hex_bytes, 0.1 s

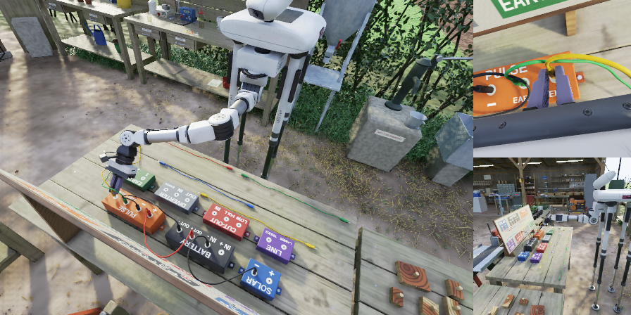R -430 756 521, -28 74 -61, -90 1 43, 11. Base. Camera 854, 7 71 71, 100 -9 0

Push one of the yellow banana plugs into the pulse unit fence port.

800800800800800800FFF800800800
